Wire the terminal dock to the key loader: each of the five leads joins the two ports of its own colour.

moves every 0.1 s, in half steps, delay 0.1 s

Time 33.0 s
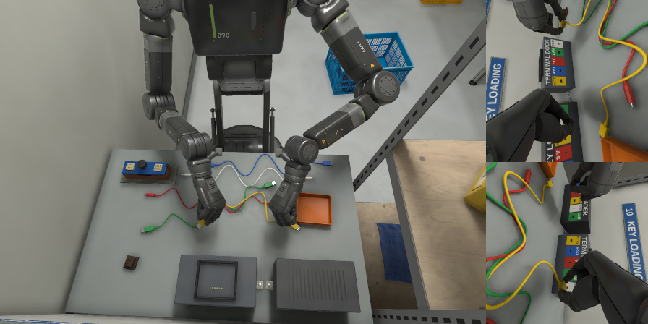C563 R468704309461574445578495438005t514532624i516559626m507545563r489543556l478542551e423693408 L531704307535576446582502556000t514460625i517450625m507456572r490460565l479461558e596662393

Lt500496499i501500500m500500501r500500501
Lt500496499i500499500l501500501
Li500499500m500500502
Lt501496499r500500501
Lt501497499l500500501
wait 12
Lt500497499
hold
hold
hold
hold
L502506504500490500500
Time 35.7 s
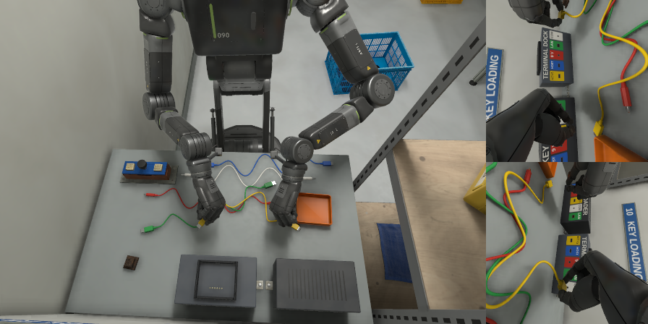C563 R468704310461574445578495438005t514532624i516559626m507545563r489543556l478542551e423693408 L532708308543576451573503569004t514467625i516441628m507456574r490460566l479461560e592667394

L511528511498466500500
L509522509498470500500i500498498
L507518507498476500500
L502508504498486500500
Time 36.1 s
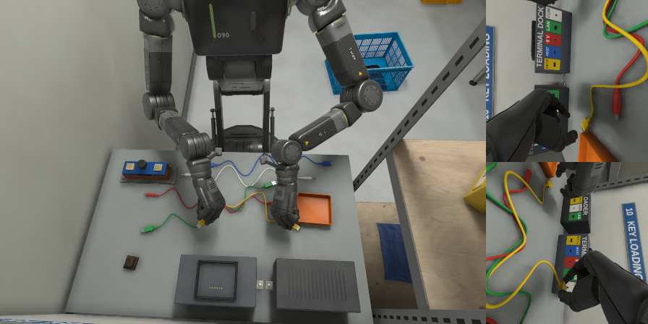C563 R468704309461574445578495438005t514532624i516559626m507545563r489543556l478542551e423693408 L534713310552576460557504582014t515474625i515433625m507456574r490460566l479461560e587673395

hold
L500498502
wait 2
L495512507498506496500t500499499
L493524509497510494500
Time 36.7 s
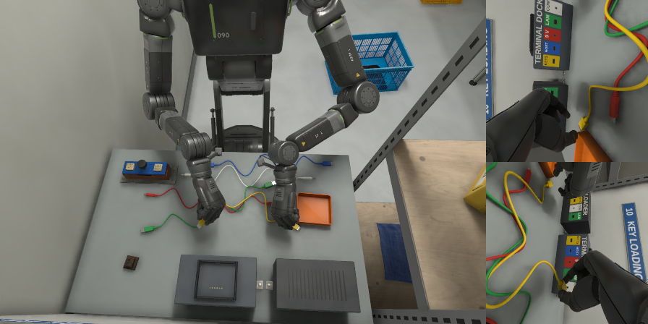C563 R468704309461574445578495438005t514532624i516559626m507545563r489543556l478542551e423693408 L534714310553575460556505583014t515473625i516433625m507456574r490460566l479461560e586673395

L493534509497510494500t500499500
L499536506498506496500
L506538501t507500501
L512536497t513500501
